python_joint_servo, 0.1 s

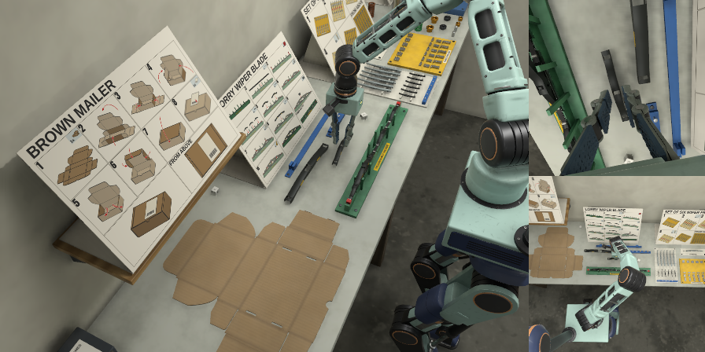R joints 57 46 50 112 -49 47 -71, 463 -142 908, 0 0 -100, 100 4 0, 22. Torso joints 400. Base. Camera 122 910 1926, 35 -58 -73, -89 -45 -7
arm.servo_j([0.996, 0.798, 0.875, 1.950, -0.858, 0.813, -1.246])
arm.gripper.move(0.022)
torso.move(0.400)
base.move(0.000, 0.000, 0.000)

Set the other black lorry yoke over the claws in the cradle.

arm.servo_j([0.988, 0.832, 0.859, 1.956, -0.905, 0.791, -1.221])
